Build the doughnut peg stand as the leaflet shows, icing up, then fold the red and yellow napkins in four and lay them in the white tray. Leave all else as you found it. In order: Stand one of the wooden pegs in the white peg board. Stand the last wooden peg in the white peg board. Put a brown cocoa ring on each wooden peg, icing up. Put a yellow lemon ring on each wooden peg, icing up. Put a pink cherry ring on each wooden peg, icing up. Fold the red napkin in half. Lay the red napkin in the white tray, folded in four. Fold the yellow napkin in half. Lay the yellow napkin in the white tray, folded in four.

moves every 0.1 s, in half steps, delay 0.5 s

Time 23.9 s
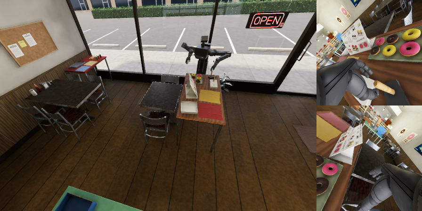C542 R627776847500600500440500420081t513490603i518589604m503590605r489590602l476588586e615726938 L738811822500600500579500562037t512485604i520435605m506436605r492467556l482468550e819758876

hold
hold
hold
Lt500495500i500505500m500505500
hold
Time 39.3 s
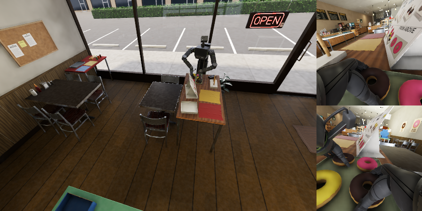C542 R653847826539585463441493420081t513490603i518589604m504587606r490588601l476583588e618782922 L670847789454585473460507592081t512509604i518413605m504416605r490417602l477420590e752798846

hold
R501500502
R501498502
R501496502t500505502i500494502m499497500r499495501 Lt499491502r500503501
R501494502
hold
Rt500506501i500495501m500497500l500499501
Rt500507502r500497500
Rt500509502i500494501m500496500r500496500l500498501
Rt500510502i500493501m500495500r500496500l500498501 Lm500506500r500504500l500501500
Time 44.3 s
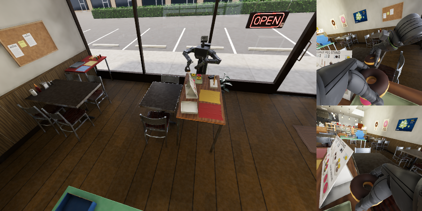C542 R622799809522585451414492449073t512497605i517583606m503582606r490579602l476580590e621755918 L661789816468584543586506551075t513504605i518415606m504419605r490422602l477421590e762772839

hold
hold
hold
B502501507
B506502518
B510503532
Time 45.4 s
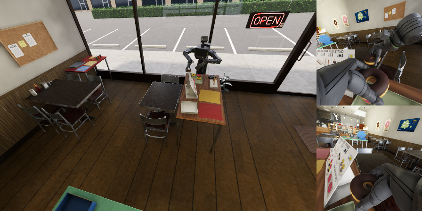C542 R626798805523584452416492446072t512497605i518583606m503582606r490579602l476580590e621755915 L666789813467585541584506554075t513504605i518415606m504419605r490422602l477421590e764772839

B524508577
B524508577
B523508574
R500496504500500500500 B521508569
B519507562
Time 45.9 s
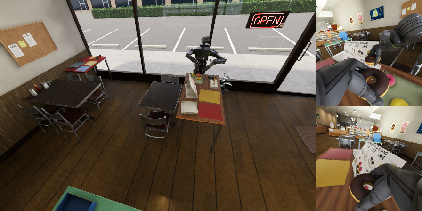C542 R661799777534585459431493428072t512497605i518583606m503582606r490579602l476580590e630755886 L697789794458585533569506572075t513504605i518415606m504419605r490422602l477421590e786772841

B516505553
B513504542
R493498505t501508501i499496500m500496500r500499500l500499500 B509503530
B505502517
hold
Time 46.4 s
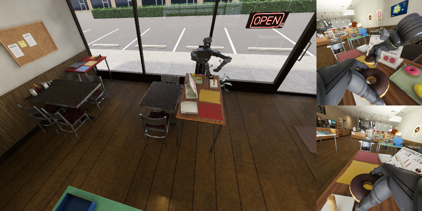C542 R710799755543585469453493412072t512497605i518583606m503582606r490579602l476580590e651755851 L741789781451584521547506588075t513504605i518415606m504419605r490422602l477421590e813772851

Rt501508501i500495501m500496500r500499500
hold
hold
hold
Rt499509501m500496500r500499500l500499501
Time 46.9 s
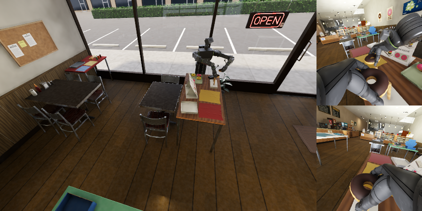C542 R733799750547585475463493407072t513498605i517582606m503582606r490579602l476579590e666755836 L760789779448584514537506593075t513504605i518415606m504419605r490422602l477421590e826772859

hold
hold
R494506507
R492516507
R486530509500502500500
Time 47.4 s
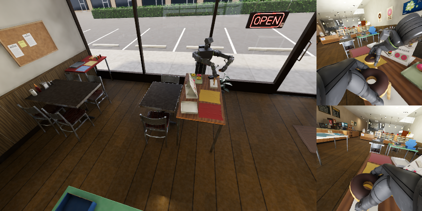C542 R733799750547585475463493407071t514498605i517582606m503581606r490578602l476579590e666755836 L760789779449584515537506593075t513504605i518415606m504419605r490422602l477421590e826772859

R483540511
R482546513
R483550511499502498500
R488552509
R494556507e507530497 Lt499492502i499503501
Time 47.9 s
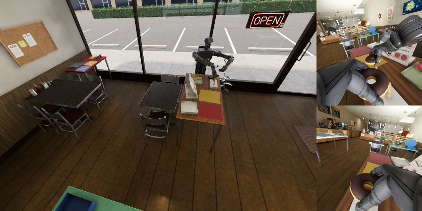C542 R732800751547585475463493407071t513498605i517582606m503581606r490577602l476578591e665755836 L760789780449584515537506593075t513504605i518415606m504419605r490422602l477421590e826772859

R497560503e516530496
R501568502
R503578501
R504588500
R504592499
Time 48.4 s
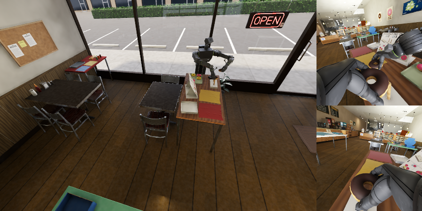C542 R729811752547584474462493408071t513498605i517582606m503581606r490577602l476578591e662760836 L760789780449585515537506593075t513504605i518415606m504419605r490422602l477421590e826772859

R504590499
R503574501500502500500
R501556502t500506500i501496500m500497500
R499532503t500502500i500499500m500499500
R497516503500500500500t500499500i500501500m500501500r500501500
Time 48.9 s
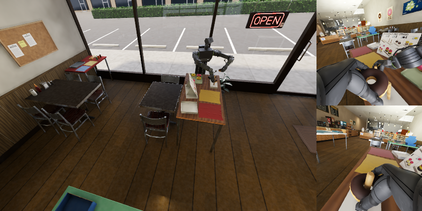C542 R730826752547584474462493408071t513498605i517582606m503581606r490577602l476578591e665768836 L760789780449585515537506593075t512504605i517415605m504419605r490422602l477421590e826772859

Ri500502500m500502500r500502500l500501499e509500501
Rt500499500i500502500m500502500r500503500l500502499
Rt500498500i500502500m500503500r499504500l500503499
Rt500495499i500505499m500506500r499506500l499508497
Rt501487494i500510495m500512496r499520496l500514492
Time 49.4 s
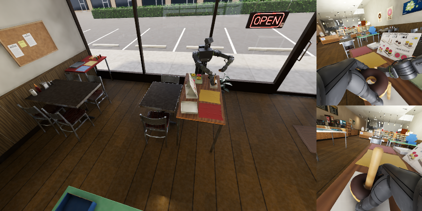C542 R731840751547584474461493408072t513498605i517582605m503581606r490577602l476578591e671779837 L760789780449585515537506593075t512504605i517415606m504419605r490422602l477421590e826772859

Rt500488495i500510495m500511496r499522494
Rt500492496i500506496r499515495
Ri500504497r500503499l500504497
Ri500504497m500501499r500497501l500503498
Rt500499500i500504498 Lt501492502
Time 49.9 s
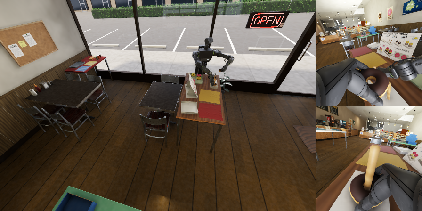C542 R731840751547585474462493408081t512493604i517588605m503587606r490582602l476582589e671778837 L760789780449584515537506593075t512504605i517415606m504419605r490422602l477421590e826772859

Rl499503498
Ri501503498l499503498
Ri501503498l499503498
Rl499503498
Ri500503498
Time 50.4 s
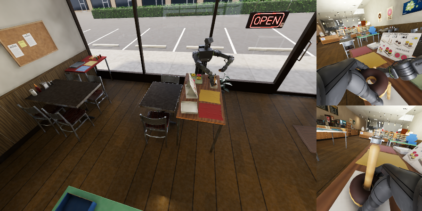C542 R731840751547585474462493408081t513483600i517593603m503597602r489598598l477590585e671778837 L760789780449584515537506593075t512504605i517415606m504419605r490422602l477421590e826772859

Ri500503498l500501499
Ri500503498
Ri500503498
Ri500503498
Ri500503498
Ri500503497
hold
Lt499493501
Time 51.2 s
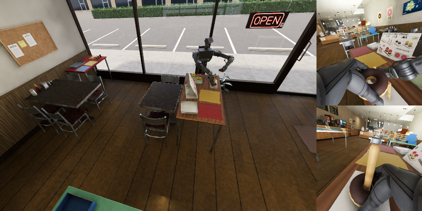C542 R731840751547585474461493408081t513482600i517593603m503597601r489598598l477592582e671778837 L760789780449584515537506593075t513504605i517415606m504419605r490422602l477421590e826772859

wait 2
Rl499502498
hold
Ri500503498 Lt500492502i501503501l500501501
Ri500503498l500502499
Ri500503498
Ri500503497l500502498
Rl500501499
hold
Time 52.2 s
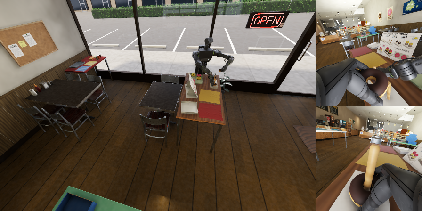C542 R731840751547585474461493408081t513482600i517593603m503597601r489598598l476593582e671778837 L760789780449584515537506593074t512504605i517415606m504419605r490422602l477421590e826772859

hold
R498486505
R498474505
R497450503
R495430504i501503498
R495412504i501503498
R493400505i501503498e478440493
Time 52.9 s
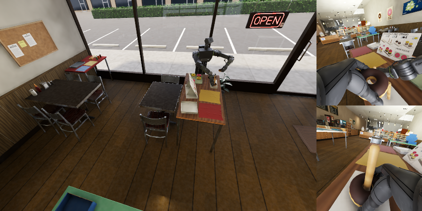C542 R731840751547585474462493408081t513482600i517593603m503597601r489598598l476595581e671778837 L760789780449584515537506593075t512504605i518415606m504419605r490422602l477422591e826772859

R494394507i500503497e479434495 Lt501492502i499503501
R491392505e480436499 L494500502
R482392505e477440500 L484508504
R469396503e467444504 L469518503
R448404503e453448507 L446534504500502500500
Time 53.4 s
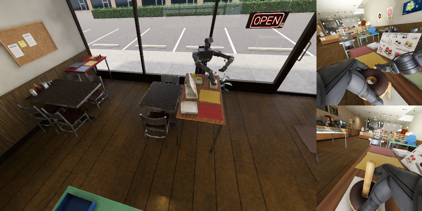C542 R730830751547585474461493408081t513482600i518593603m503597601r489597598l476595581e667772836 L760789780449584515537506593075t512504605i518415606m504419605r490422602l477422591e826772859

R429416504e439454513 L426546503
R417432502 L413556503
R415448501i500503498 L412556504498502501500
R430464501i500503498 L427548505
R449478502i500503498 L446532504
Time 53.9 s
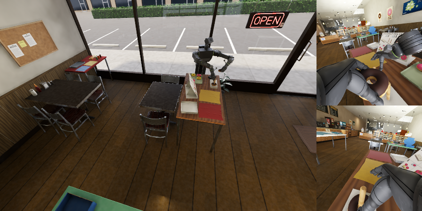C542 R728808752547585474461493408081t513482600i517593603m503597601r489597598l476595581e661759836 L758790780449585515537506593075t513504605i517415606m504419605r490422602l477422591e825773858

R474488504i500503497 L471518503
hold
hold
hold
L499498503
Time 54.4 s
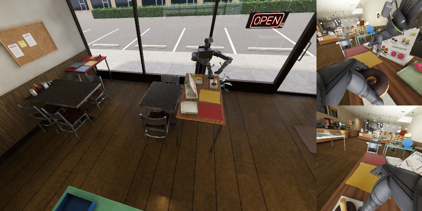C542 R713795752547584474461493408081t513482600i517593603m503597601r489597598l476595581e648751839 L742801780449584515538507592075t513504605i517415606m504419605r490422602l477422591e819778854

hold
L499502503
Ri501503498 L500510504
Ri501503498 L501522504499502498500
Ri501503498 L504536505
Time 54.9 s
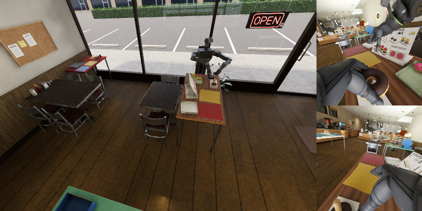C542 R710794752547584474462493408081t513482600i517593603m503597601r489597598l476595581e645751840 L739803780448584515538507592075t513504605i517415606m504419605r490422602l477422591e817779853

Ri500503497 L503546503
Ri500503497 L501552504t499492502i501503501
Ri500503497 L499556503
Ri500503497 L499564503
Ri500503497 L499574503e491530504
Ri500503497 L500586504e489534504
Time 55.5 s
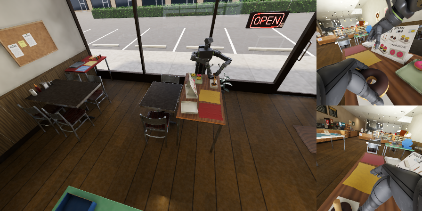C542 R710794752547584474462493408081t513482600i518593603m503597601r489597598l476595581e645751840 L739808780449585515539507592075t513504605i517415606m504419605r490422602l477422591e817781853

Ri500503497 L501592504e485538506
Ri500503497 L501592504e483540506
Ri500503497 L501582504
Ri500503497 L499564503
Ri500503497 L499540503t500496501i500502500m500503500
